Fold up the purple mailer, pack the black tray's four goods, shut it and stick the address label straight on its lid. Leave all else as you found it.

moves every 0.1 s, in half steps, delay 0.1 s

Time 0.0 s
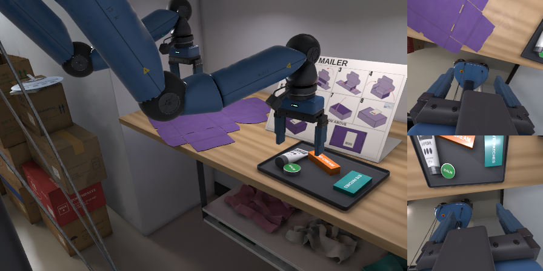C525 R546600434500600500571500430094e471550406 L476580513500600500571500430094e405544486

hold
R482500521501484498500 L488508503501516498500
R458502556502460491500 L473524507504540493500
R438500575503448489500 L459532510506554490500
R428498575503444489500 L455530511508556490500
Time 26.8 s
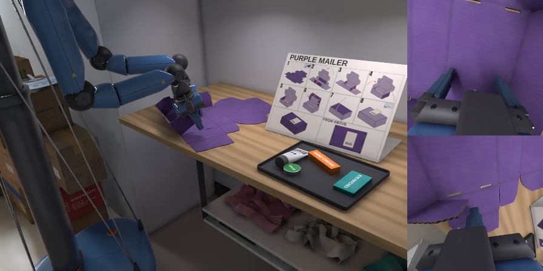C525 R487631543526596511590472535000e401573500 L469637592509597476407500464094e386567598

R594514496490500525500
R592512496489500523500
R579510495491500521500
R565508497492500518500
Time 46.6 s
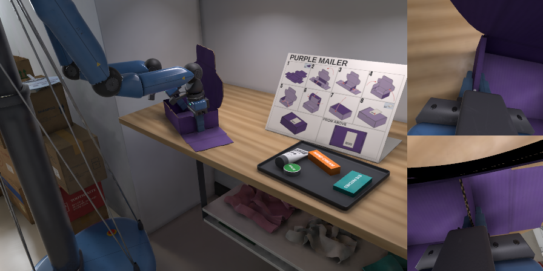C525 R481638556503600501535500406006e415568511 L463633612546587515534498406014e358573595

hold
hold
L506518501500500502497
L508528500
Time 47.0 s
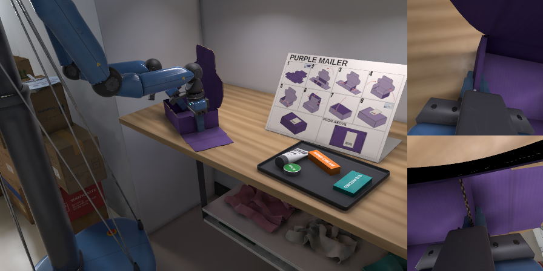C525 R481638556503600501535500406006e415569511 L463633612546587517534500406013e358573595

L508538500
L508546500499502502508
L508536500499502502508
L508532500500500500500
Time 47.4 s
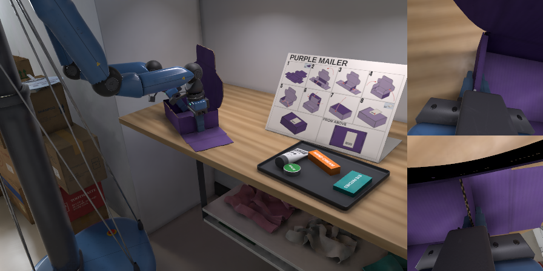C525 R481638556503600501535500406006e415568511 L463635612545588516534500406014e359573596

hold
hold
R499520496500500500540 L511518502501500498490
R499514496500500500540 L511510502
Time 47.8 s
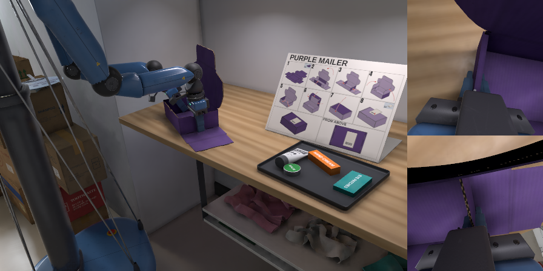C525 R481638556503600501535500406006e415568511 L463636612545588516534500406014e359573596

R499506496500500500540 L511508502
R499492496500500500540
R501452498502500493540
R502412500505500488540
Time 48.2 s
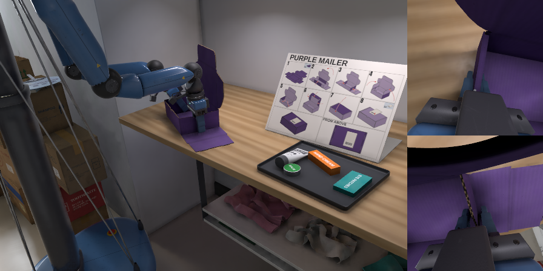C525 R481636555504600501534500406036e413569510 L464635612544588516533500406013e359574596

R496400493504504485526
R487408481505506478500
R463446451507512468500
R442484422509520459500 L500508500499500496500
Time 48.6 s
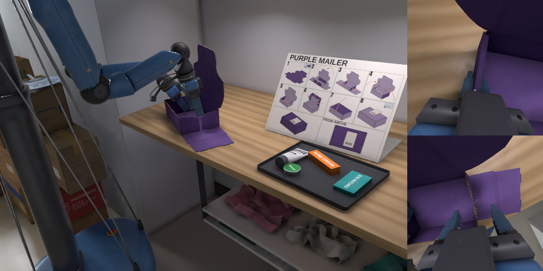C525 R479615552520598506531499405070e406572505 L464635612544588516533500406013e360573596

R432500405511522452500 L500508500495500495500
R434504405511520450500 L500508502488500493500
R454528412511514452500 L500508502481500490500
R480554425511504454500 L500508502477498489500
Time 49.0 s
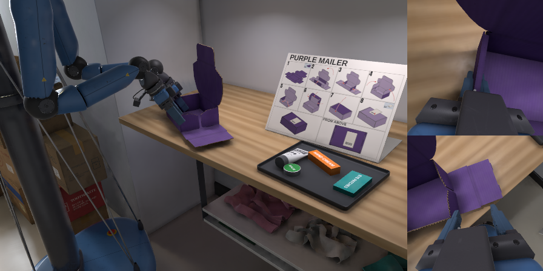C525 R464616532553584508516499401070e373572482 L464635612547588510533493406013e359573596

R505580445509492459500 L500508502479498491500
R526596463506482466500 L500508502484498492500
R539568482503486479500 L500508502490498492500
R548526501
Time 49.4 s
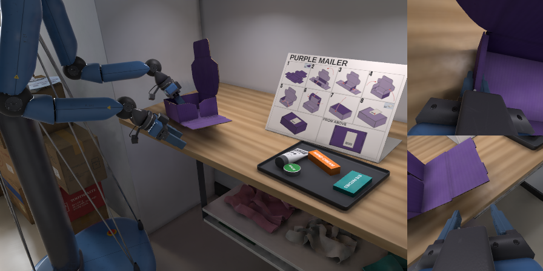C525 R466633521573566517522500403070e357566477 L464635613551586497533477408013e357574596

R552506510 L502508500499500496500
R550502512500500500500 L502508500501500498500
R534502512 L502508500508500500500
R512502514 L501508498517500502500
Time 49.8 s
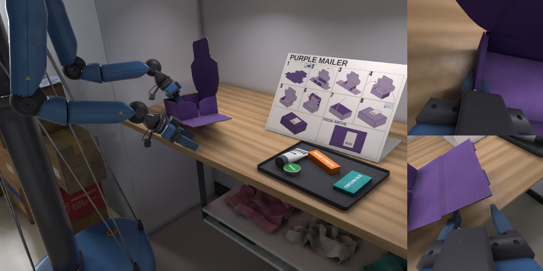C525 R477634523574564518523500403070e363569483 L464635613551586497533477408013e357573596

R499502515500498500500 L501508498519500504500
R497500515 L501508498522500505500
R497500515 L501508498522502505500
R499498515 L501508498520502505500
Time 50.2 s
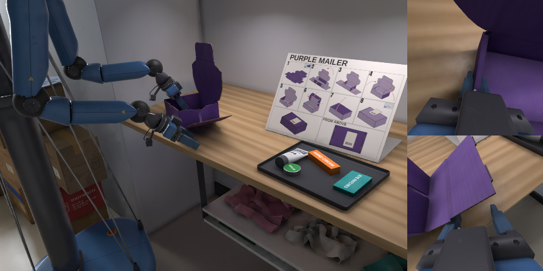C525 R477635526574564519524500403069e366570483 L464635612547588510534492406013e358573596

R508480506500498500500 L501508498515502503500
R514458497500494500500
R516442490502492500500
R518432489502490500500
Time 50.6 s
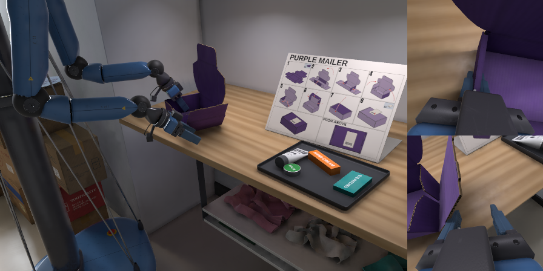C525 R478629526574564521527500404069e365570483 L465635612545588515535498406013e359573596

R513432503499492504500
R504442524496494509500
R496452542495496514500
R490460552496498515500
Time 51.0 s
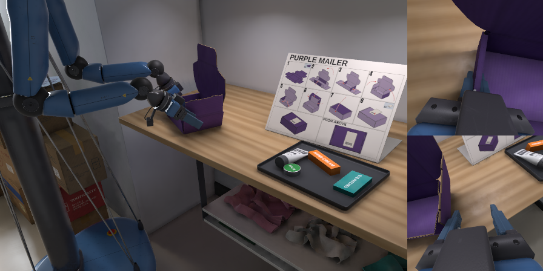C525 R480614530568569524533500406069e367570484 L465635612545588516535499406013e360573596

R485468557495500520500
R484476560492500525500
R483492564491500529500
R483510566489500531500
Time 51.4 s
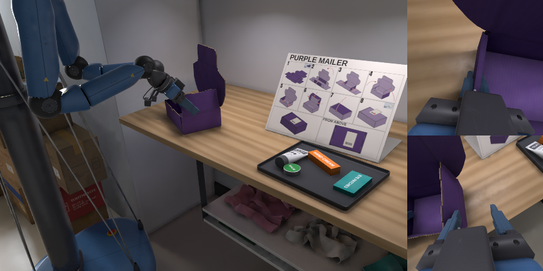C525 R477608541558579520533500406069e375572485 L465635612545588516534499406013e360573596

R486528559491500529500
R490544554494500524500
R500556541496500515500
R510562526
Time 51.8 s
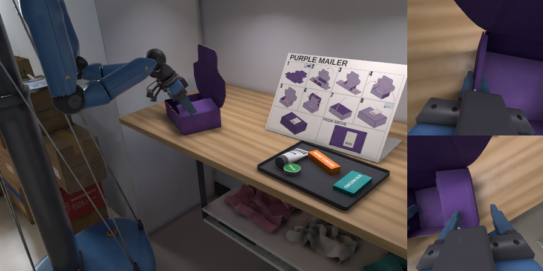C525 R474616553541590514533500406069e388574493 L465635612544588516534500406013e360573596

R510544514
R503518505
hold
hold
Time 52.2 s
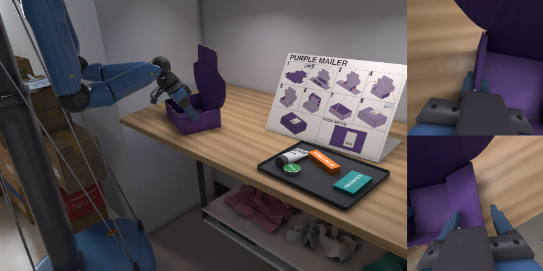C525 R475623556540590514533500406070e391574496 L465635612545588516534500406013e360573596

R527528502501498496460
R551550506502496491460
R555556507504498491460
R544552504502500493500
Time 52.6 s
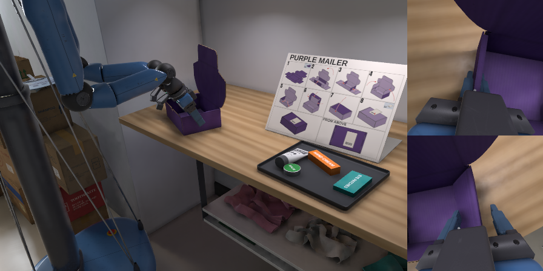C525 R482629557543589517535500406070e393574497 L465635612544588516535500406013e360573596

R525530500
R508508500499500496460
R503500495498500499460
R504500491498500499468
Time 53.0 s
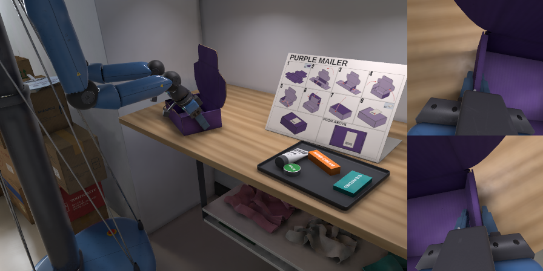C525 R486634558545587518535501406032e397573500 L465635612545588516534500406013e360573596

hold
R504502491
hold
hold
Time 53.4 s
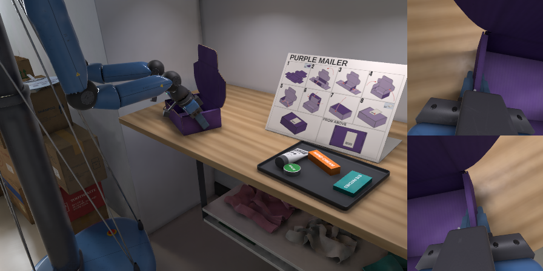C525 R486634557545587517535500406013e396573499 L465635612544588516535500406013e360573596

hold
hold
R502512501500500500508 L500514500501502498508
R502522501 L504518501501500498500
R502530501 L508524500
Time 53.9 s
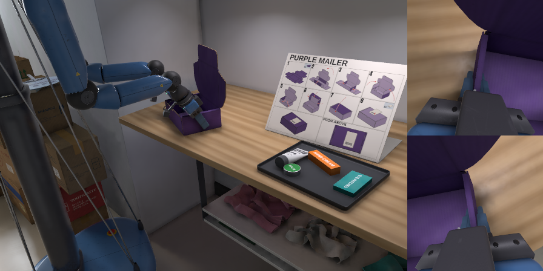C525 R486634557546587517535500406013e397573500 L465635612544588517535500406013e361573596

R502540500 L510528500501498498500
R502536500500500500508 L511530502
hold
hold
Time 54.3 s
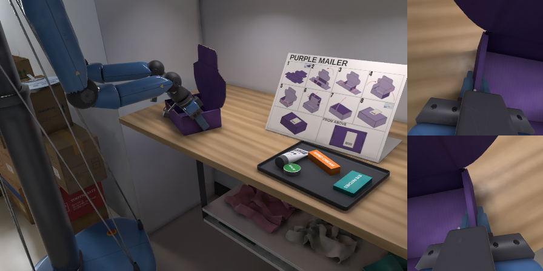C525 R486636557545588516535500406014e398573500 L465636612544588517535500406014e361573596

R504530501
hold
R504530501
R504530501501500498530 L511528502501500498530
R504528501 L511526502
R504524501 L511522502
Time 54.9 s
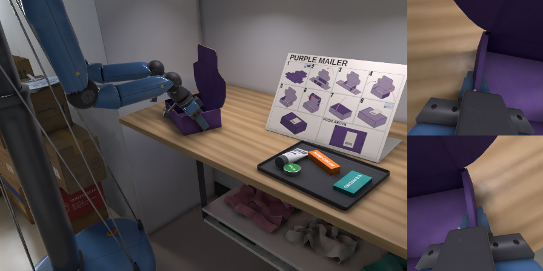C525 R486636557544588516535500406014e398573500 L465636612544588517535500406014e361573596

R506520501 L511520502
R506510501 L511510502501498498500
R503470497500500498500 L507472502500498500500
R499424496499500502500 L502430501500498502500
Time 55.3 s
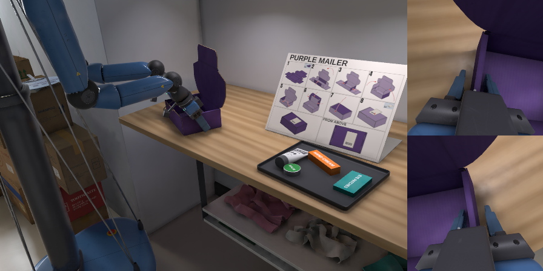C525 R486635557543589516535500406044e397574500 L465635612544589516535500406044e361574596

R497394495499500504500 L496404499499500504500
R492394483497496505500 L485400499499502506500
R493422446495478505500 L474412512503516505500
R502456405493460506500 L463430525506532507500
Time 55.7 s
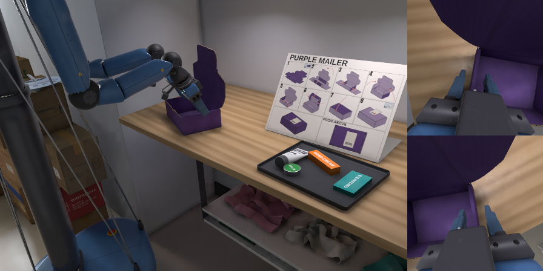C525 R486616555540590516536500407044e397573500 L465617612541590515535500406044e361573596

R506484381493450506500 L457456535510540506500
R511498374493446504500 L456474539512546505500
R510504370493444504500 L453480542512550505500
R507502369491444504500 L451482545512550505500
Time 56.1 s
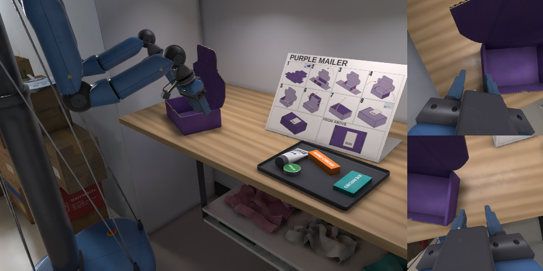C525 R486610531529593524567498425044e394574495 L455606619541591509506507400044e356574596

R505502369491444504500 L451482543514550505500
R505504369491444506500 L454484540511546503500
R507502369491444506500 L473490523507528502500
R509504366493446504500
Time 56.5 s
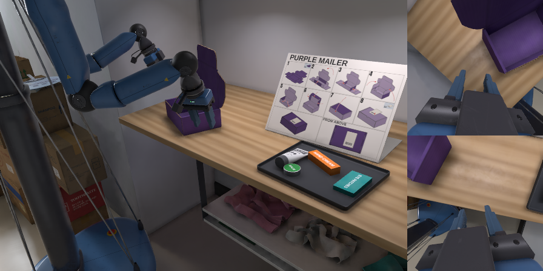C525 R488611503515595528592498460044e402573493 L445602629540591501468515406044e353574596

R509510368493452504500
R508518372493460504500
R510530380495476503500
R510536397498490500500 L499500502
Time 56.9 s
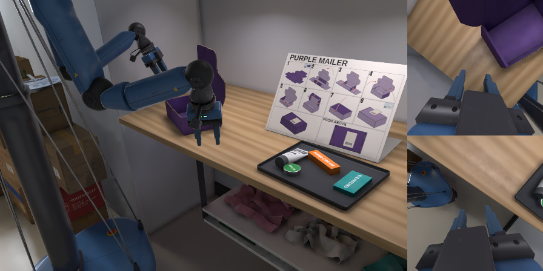C525 R490614471501596527600500498044e417569482 L444602629540592501465516408044e353574596

R505524437
hold
hold
R500500500
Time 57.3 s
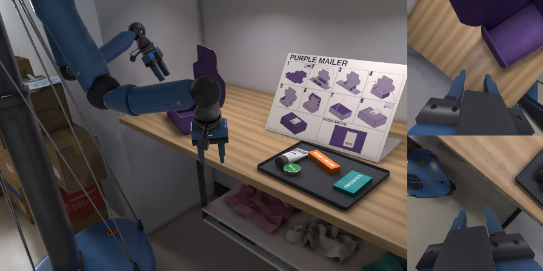C525 R491619460500596527600500500044e420567479 L444601629540592501465516408044e353574596

R500500500498500500500
hold
hold
R500500498
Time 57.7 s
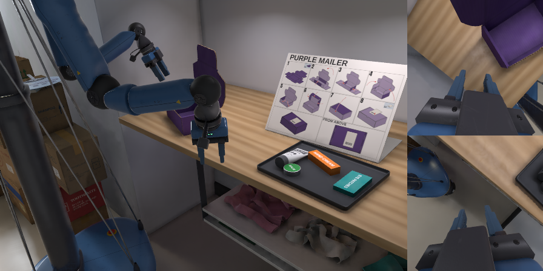C525 R491619460500597526600500500044e420567479 L444602630540592501465516408044e353574596

L498498499
R497498497 L496498499
L496498499
hold
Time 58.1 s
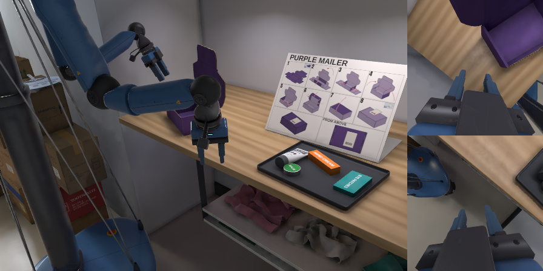C525 R491618459500597526600500500044e420567479 L443601629540592501465516408044e352574595

hold
hold
B501496504
R500498500 B502487511
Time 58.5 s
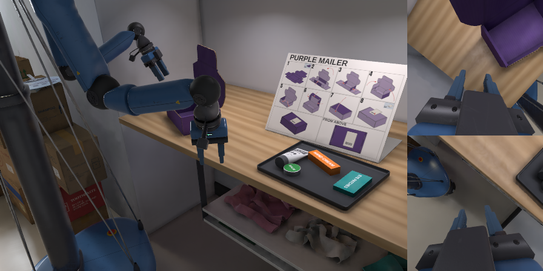C525 R491618459500597526600500500044e420567479 L443601629540592501465516408044e352574595

B504476520
B507466528
B509457535
B510450540
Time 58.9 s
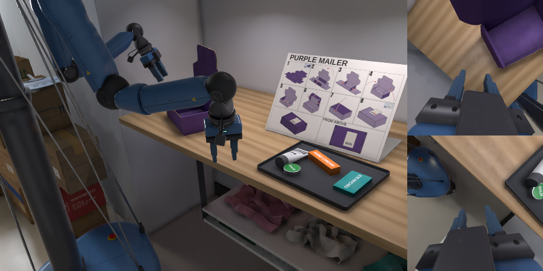C525 R503618460498597525600500507044e428567475 L442601626540592504472516406044e354574587

B511447544
B512445546
B512445547
B511447545
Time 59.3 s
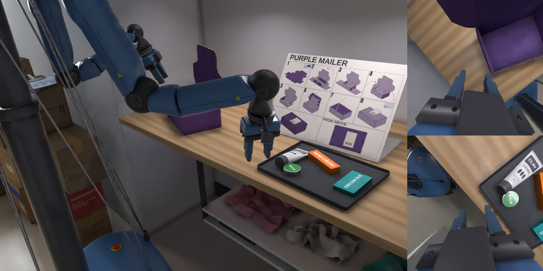C525 R526618460494597525598500521044e449567466 L444601616539592510485517403044e361574567

B510452541
B508458536
B507466529
B505475521
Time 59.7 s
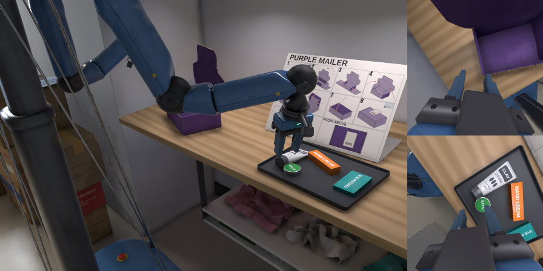C525 R548619464491597524594500534044e474567460 L446601609537592515498517401044e371574547

B502486512
hold
hold
hold
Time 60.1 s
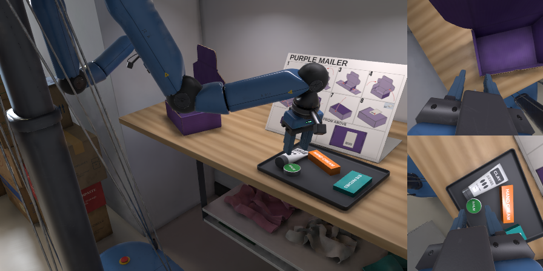C525 R551619466490597524593500536044e477567459 L446601608537592515500517401044e372574544

hold
hold
hold
hold
